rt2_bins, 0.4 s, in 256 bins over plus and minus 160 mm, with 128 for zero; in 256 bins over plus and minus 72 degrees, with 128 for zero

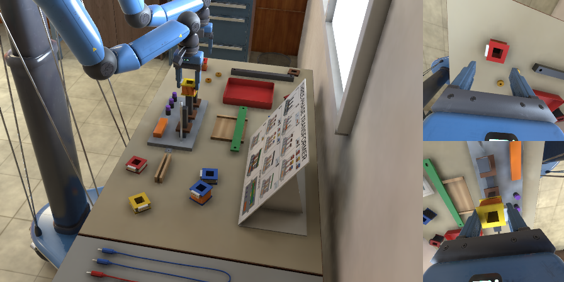R 374 121 952, 0 0 -100, -100 0 0, 55. L 333 552 882, 0 -1 -100, 99 10 0, 75. Base. Camera 648 -1117 1672, -12 79 -61, 98 17 4

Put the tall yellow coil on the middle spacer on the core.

0 128 128 128 128 128 128 133 128 146 119 128 128 125 52 128 128 128
